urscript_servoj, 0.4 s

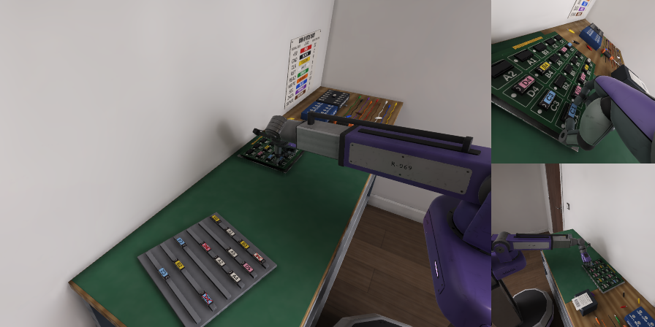R joints 23 81 127 -38 -73 88, 608 -348 29, 6 -2 -100, -19 -98 1, 10, tips 17 25 105, 18 69 105, 7 32 70, -8 29 64, -17 31 57. Torso joints 674. Base. Camera 393 607 654, 30 -78 -55, -93 -37 2
servoj([0.3977, 1.4158, 0.127, -0.6609, -1.2760, 1.5385])
rq_move(227)
set_thumb([0.017, 0.025, 0.105])
set_index([0.018, 0.069, 0.105])
set_middle([0.007, 0.032, 0.070])
set_ring([-0.008, 0.029, 0.064])
set_little([-0.017, 0.031, 0.057])
set_torso([0.674])
set_base([0.000, 0.000, 0.0000])

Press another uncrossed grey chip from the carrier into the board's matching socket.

servoj([0.4018, 1.4079, 0.125, -0.6611, -1.2574, 1.5645])
rq_move(255)
set_thumb([0.017, 0.039, 0.100])
set_index([0.020, 0.054, 0.098])
set_ring([-0.008, 0.029, 0.063])
set_little([-0.016, 0.031, 0.058])
